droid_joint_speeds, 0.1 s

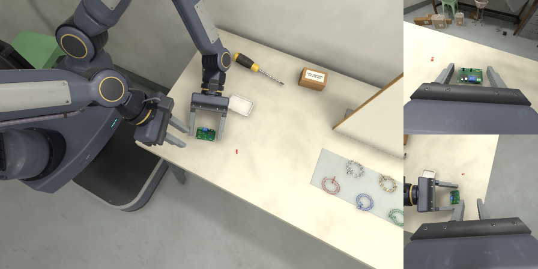R joints -39 32 8 106 120 -38 68, 462 75 131, 54 17 -82, 31 -95 1, 30. L joints 21 39 1 106 58 50 39, 489 150 16, 26 -82 -50, -95 -30 0, 78. Torso joints 420. Camera 612 -83 649, -19 33 -92, 88 47 -2

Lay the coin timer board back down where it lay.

[0.00, 0.00, 0.00, 0.01, 0.00, 0.00, 0.00, 0.73, -0.25, -0.41, -0.25, 0.01, -0.41, 0.05, 0.58, 0.29, 0.001]
